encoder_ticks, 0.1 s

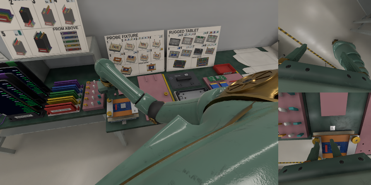R joints 33 0 -16 88 72 -153 100, 488 -153 100, 1 0 -100, -31 -95 -1, 34. L joints -3 112 -22 118 114 -62 40, 322 471 199, 0 0 -100, 0 -100 0, 110. Torso joints 371. Base. Head -38 53. Camera 113 -45 623, 47 -37 -80, -62 -79 0
2426,2048,1867,3054,2870,312,3182,34,2011,3326,1795,3394,3344,1345,2501,110,371,0,0,2048,1615,2656

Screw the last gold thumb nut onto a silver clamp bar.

2392,2160,1852,3137,3018,263,3062,34,2011,3326,1796,3395,3343,1346,2502,110,371,0,0,2048,1616,2656
